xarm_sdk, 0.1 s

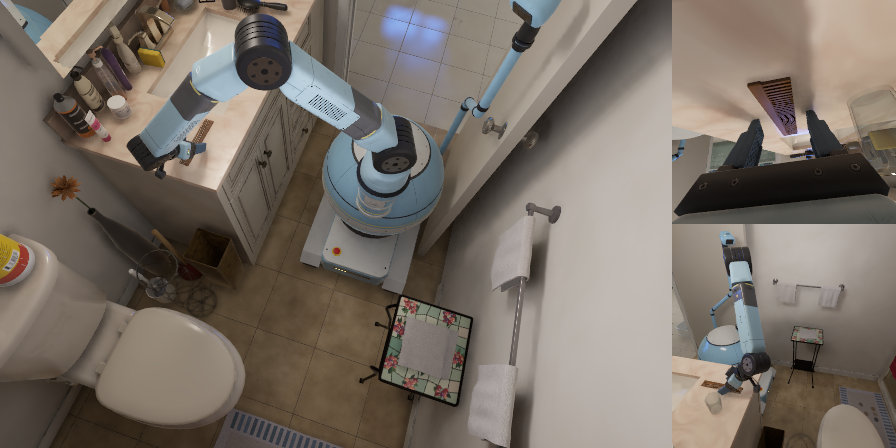R 309 -617 908, -67 1 -74, -1 -100 0, 61. Camera 873 -5 1959, -39 -7 -92, -31 95 5
arm.set_servo_cartesian([309.1, -617.3, 908.3, 180.0, 42.2, -0.8])
arm.set_gripper_position(548)

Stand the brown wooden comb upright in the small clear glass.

arm.set_servo_cartesian([314.0, -617.3, 923.2, 180.1, 42.0, -0.7])
arm.set_gripper_position(552)
